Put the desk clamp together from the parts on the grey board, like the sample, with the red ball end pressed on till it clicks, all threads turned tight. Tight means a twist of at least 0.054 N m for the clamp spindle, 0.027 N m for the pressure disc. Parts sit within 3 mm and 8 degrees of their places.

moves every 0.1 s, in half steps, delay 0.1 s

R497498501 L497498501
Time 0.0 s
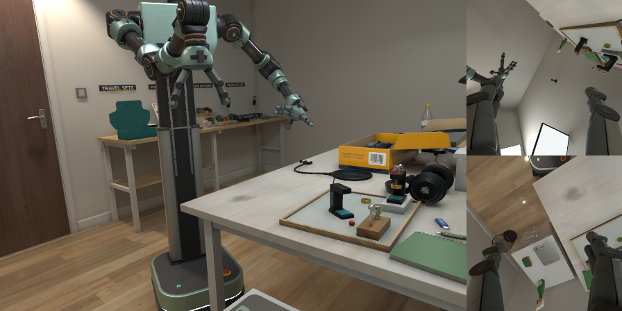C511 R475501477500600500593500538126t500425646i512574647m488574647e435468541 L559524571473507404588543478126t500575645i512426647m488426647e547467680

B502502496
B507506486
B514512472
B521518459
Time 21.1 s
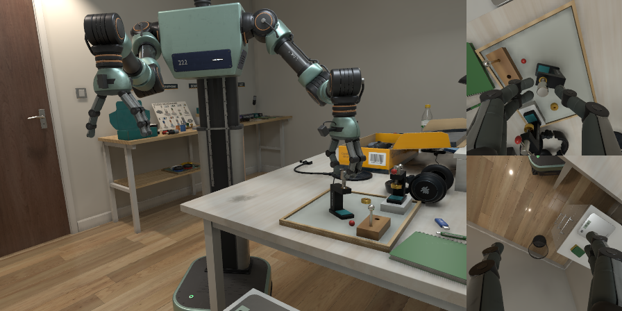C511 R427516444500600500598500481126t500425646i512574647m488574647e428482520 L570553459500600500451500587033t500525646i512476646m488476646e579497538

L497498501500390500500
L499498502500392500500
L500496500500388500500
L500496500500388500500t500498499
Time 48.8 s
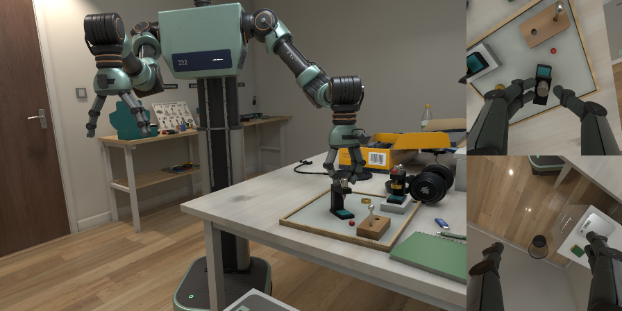C511 R427516444500600500598500481126t500425646i512574647m488574647e428482520 L570558457500600500410500457026t500522646i512480647m488479647e576499537

L501498503500418500500t500498500i500502500m500501500
L501496503500466500500t500494498i500505498m500505499
Lt500501501i500499501m500500501
hold
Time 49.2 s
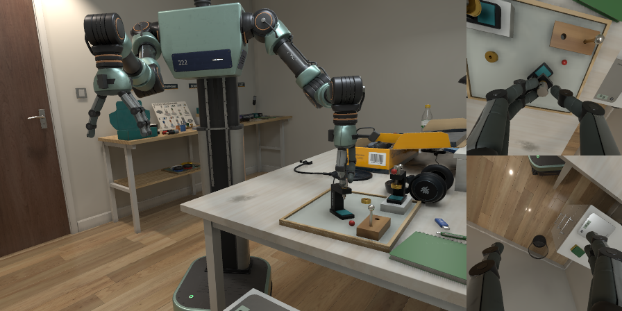C511 R427516444500600500598500481126t500425646i512574647m488574647e428482520 L570558457500600500448500414019t500518645i512483646m488481646e576499537

L498498503t500501501i500500501m500500501
L498498503498500499500t500496500i500505500m500505500
Lt500495500m500506500
Lt500495500i500506500m500506500
Lt500495500i500505500m500506500
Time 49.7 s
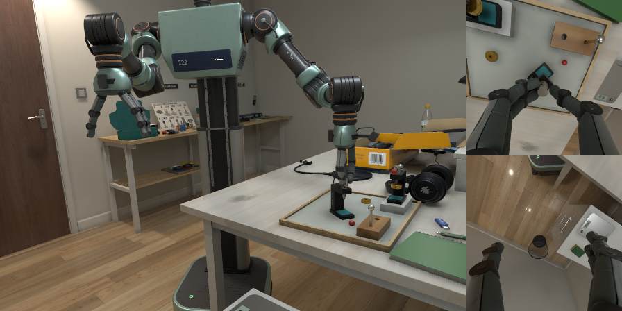C511 R427516444500600500598500481126t500425646i512574647m488574647e428482520 L570558457500600500448500414014t500516645i512486647m488485647e576499537

Lt500501500i500505500m500506500
L499498502500502500500t500497499i500503499m500504499
L496502502500534500500t500492496i500506497m500506496
L496504502500580500500t500488495i500507496m500507496
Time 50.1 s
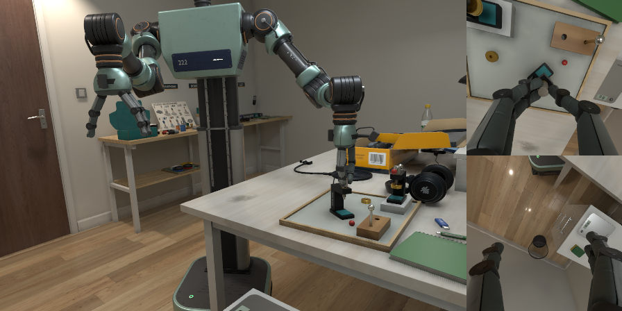C511 R427515445500600500598500481126t500425646i512574647m488574647e428482520 L570558457500600500448500415010t500515646i512489647m488488648e576499537

L498504503500608500500t500490496i500506497m500506497
L497504505500614500500
L497504505500614500500t500490496i500507497m500508497
L498506506500616500500t500489496i500508497m500509497
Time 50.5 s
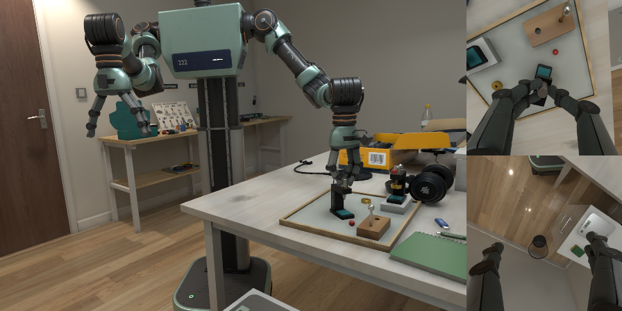C511 R427516445500600500598500481126t500425646i512574647m488574647e428482520 L570558458500600500405500468007t500513645i512490646m488489646e576500537

L499506504500616500500t500489495
L499506504500612500500
L499506504500612500500
L499506504501614498500
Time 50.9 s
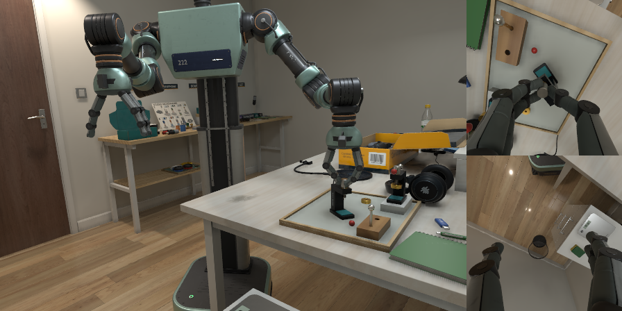C511 R427515445500600500598500481126t500425646i512574647m488574647e428482520 L570559458500600500414500552006t500512644i512490646m488489646e576500538

L501506503501614498500
L501506503502614501500
L502506504502614501500
L501506503500614500500
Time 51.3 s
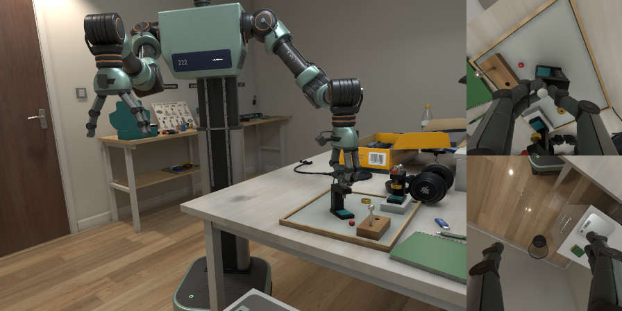C511 R427515445500600500598500481126t500425646i512574647m488574647e428482520 L570559458501600500483500599006t500512644i512490646m488489646e576500538

L501506503500616500500
L502506501501616498500
L502506501501616498500
L500506500503614499500
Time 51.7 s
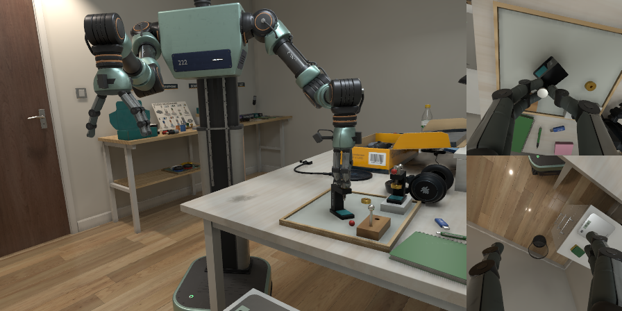C511 R427515445500600500598500481126t500425646i512574647m488574647e428482520 L571559458501600499564500577006t500513644i512490646m488489646e576500538

L500506500503614499500
L500506500500614500500
L499506502500580500500
L499506502500536500500
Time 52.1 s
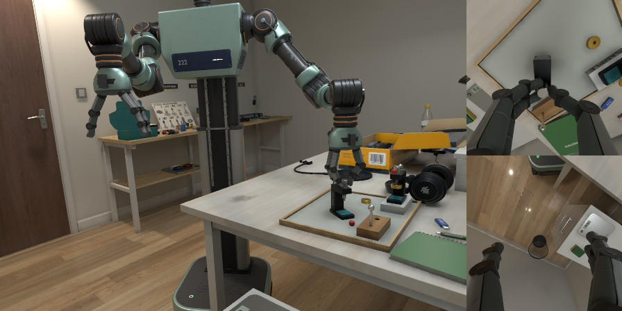C511 R427515445500600500598500481126t500425646i512574647m488574647e428482520 L571559458500600499600500504006t500513644i512490646m488489646e576499538

hold
hold
L499504502501504498500t500486494i500510496m500510496
L499504502501520498500t500485493m500511495
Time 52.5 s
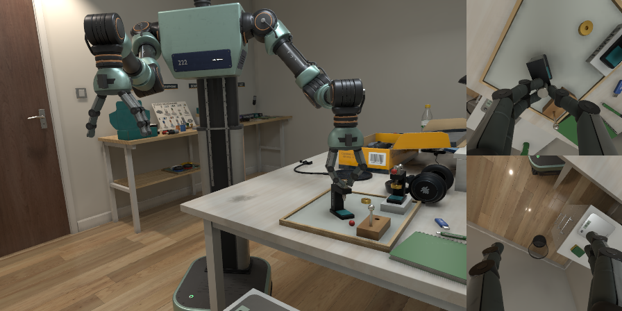C511 R427515445500600500598500481126t500425646i512574647m488574647e428482520 L571559458500600499599500487006t500513644i512490646m488489646e576499538

L499506502500534500500i500511495
L499506502500540500500
L499504502500540500500m500510496
L499504502500542500500
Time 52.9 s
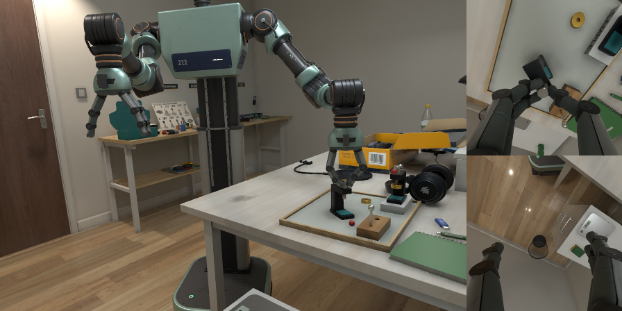C511 R427515445500600500598500481126t500425646i512574647m488574647e428482520 L571560458500600500594499466006t500512644i512490646m488490645e576500537

L499506502500538500500
L498506503500526500500
L499498502500500500500
hold
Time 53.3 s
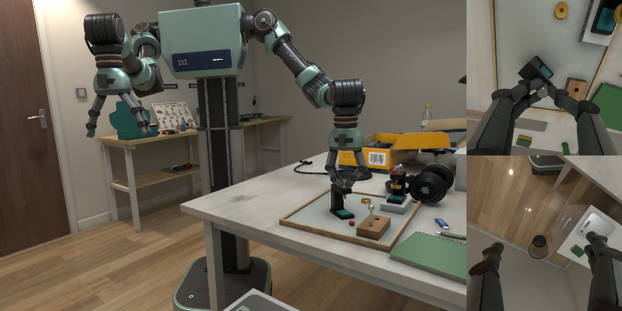C511 R427515445500600500598500481126t500425646i512574647m488574647e428482520 L571560457500600500582500443006t500512644i512490646m488490645e576500537

hold
hold
hold
L499498502
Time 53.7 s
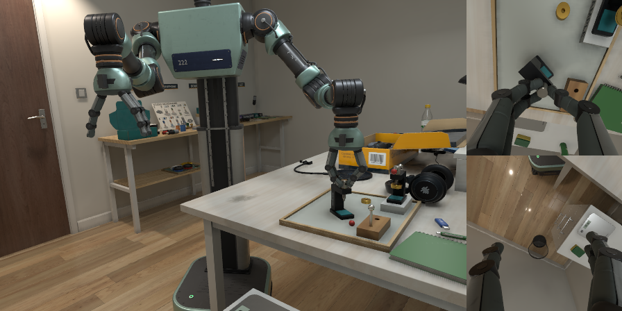C511 R427515445500600500598500481126t500425646i512574647m488574647e428482520 L571560457500600500584500446006t500512644i512490646m488490646e576499537

L495490504500494500500
L490482505500484500500
L485480505498460499500
L481482507498438499500
L478486507500428500500
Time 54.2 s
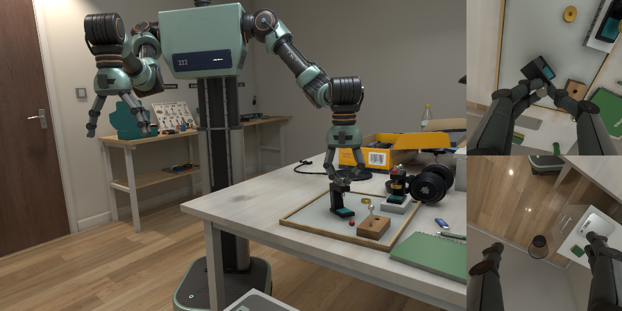C511 R427516444500600500598500481126t500425646i512574647m488574647e428482520 L569558458500600500591500459006t500512644i512490646m488489646e576499538

L480490506500426500500
L480490506500424500500
L480490509500424500500
L480492509500424500500
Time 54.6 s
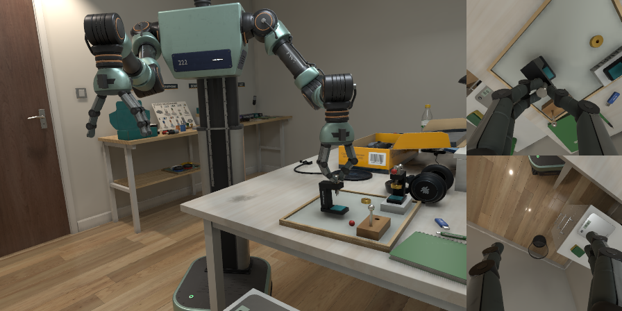C511 R427516444500600500598500481126t500425646i512574647m488574647e428482520 L565556459500600500599500514006t500512644i512490646m488489646e575501538

L478494507500422500500
L478496507500424500500
L480496506500424500500
L480496506499422502500
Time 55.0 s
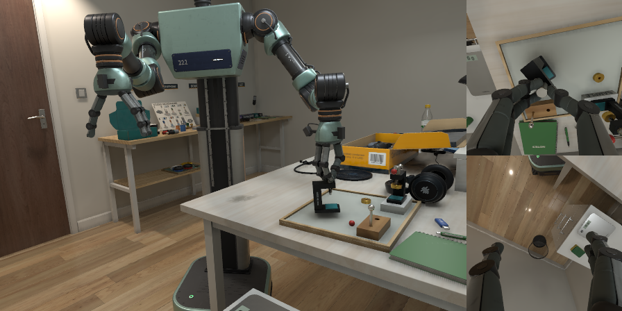C511 R427515444500600500598500481126t500425646i512574647m488574647e428482520 L561555460501600500576499565006t500512644i512490646m488489646e572502539

L478496507499424502500
L480498509500424500500
L480498509500424500500
L480498506500426500500
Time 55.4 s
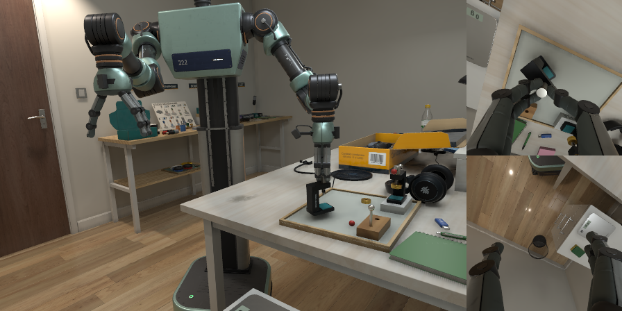C511 R427516444500600500598500481126t500425646i512574647m488574647e428482520 L557555461501600500527500596006t500512644i512490646m488489646e569504539

L478500507500424500500
L480500506498422499500
L480502506498424499500
L481504507497424501500
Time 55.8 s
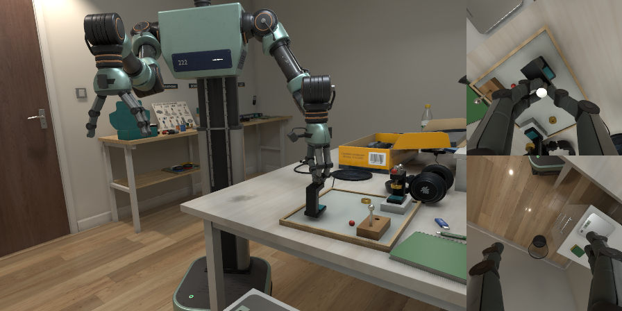C511 R427516444500600500598500481126t500425646i512574647m488574647e428482520 L553556462501600500471500596005t500512644i512490646m488489646e566506540

L481506507499430502500
L483512508500450500500
L487512506498474499500
L492508505498490499500
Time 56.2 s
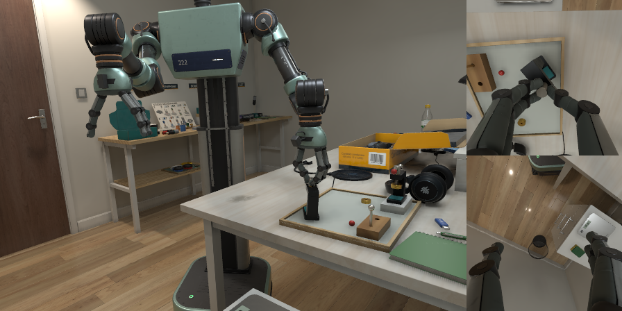C511 R427515444500600500598500481126t500425646i512574647m488574647e428482520 L549559463501600500430500571005t500512644i512490646m488489646e563508541

hold
hold
L501502498
L500498500500500500500
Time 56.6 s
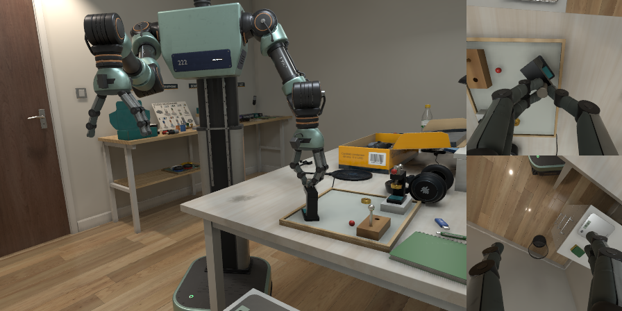C511 R427515445500600500598500481126t500425646i512574647m488574647e428482520 L548559463501600499426501568005t500512644i512490645m488489646e562509541

hold
hold
hold
L499496502
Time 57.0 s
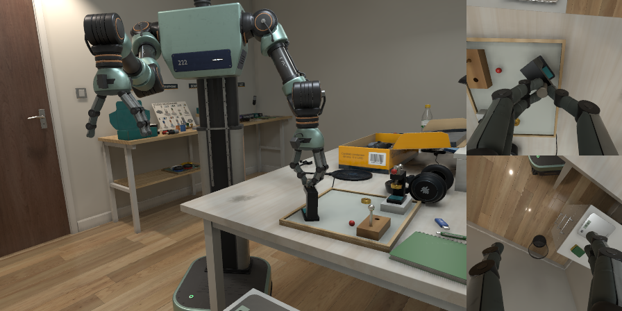C511 R427515445500600500598500481126t500425646i512574647m488574647e428482520 L548559463501600499426501567005t500512644i512490646m488489646e561509541

hold
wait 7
L499498502t500492497i500506498m500507498
L501502503t500499500i500501500m500501500
L502504501t500501500i500499500m500499500
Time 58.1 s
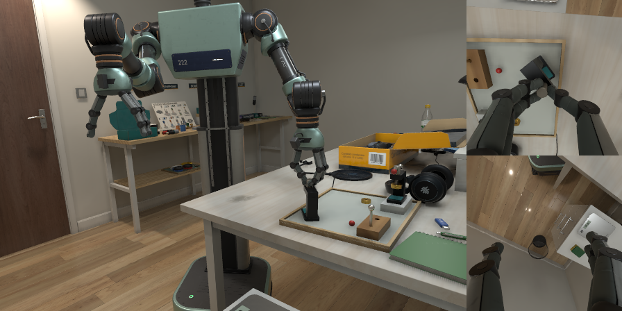C511 R427516444500600500598500481126t500425646i512574647m488574647e428482520 L548559463501600500426501568006t500512644i512490646m488489646e561509541

Lt500502500i500497500m500497500
Lt500503499i500495500m500496500
Lt500507500i500489501m500491500
Lt500516500i500482501m500483500
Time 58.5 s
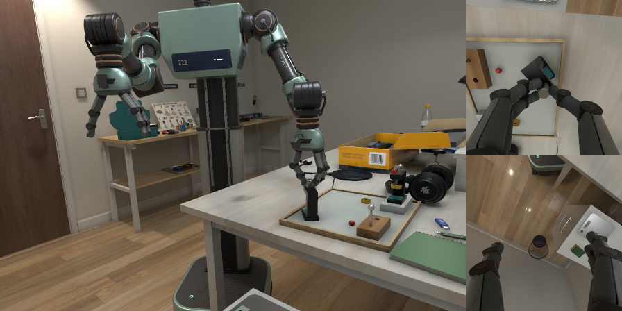C511 R427516445500600500598500481126t500425646i512574647m488574647e428482520 L548560463501600500426501568013t500516645i512487646m488486646e562509541

Lt500518500i500485500m500486500
Lt500512500i500490500
Lt500503500
L498494503t500498500
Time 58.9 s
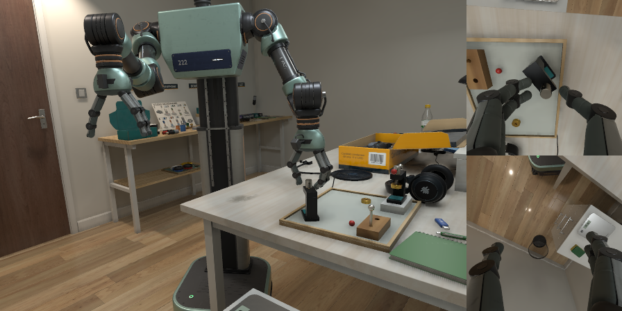C511 R427515444500600500598500481126t500425646i512574647m488574647e428482520 L548560463501600499426501568045t500533645i512472646m488472646e562509541

L501486503
L512482508
L529488514500498500500
L550498523502494501500
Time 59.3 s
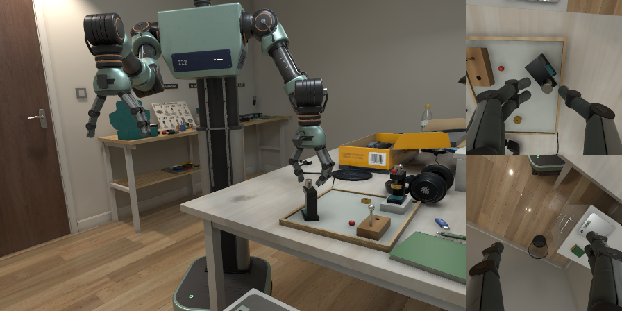C511 R427516444500600500598500481126t500425646i512574647m488574647e428482520 L550558464501600499426501568043t500531645i512471646m488471646e563508542

L573510531502490501500
L590520537500486500500
L599528543499484502500
L599532543499482502500
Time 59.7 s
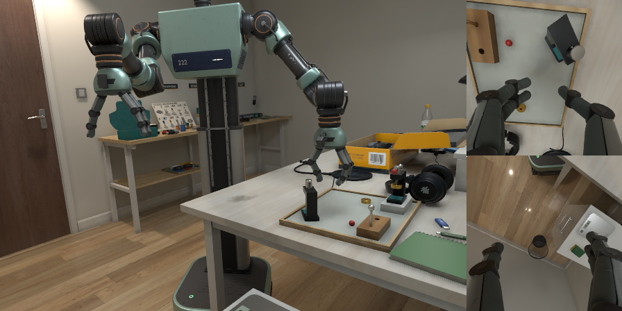C511 R427516444500600500598500481126t500425646i512574647m488574647e428482520 L567561470501600500421501561043t500531645i512471646m488471646e579501547

L599538543500482500500
L594540540500484500500
L581538534500486500500
L562534526500488500500
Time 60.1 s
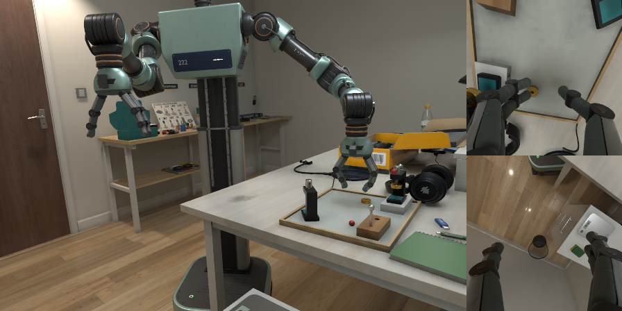C511 R427515445500600500598500481126t500425646i512574647m488574647e428482520 L588570479500600500414500550043t500531645i512471646m488471646e593489554

L538530518
L517520511
hold
hold
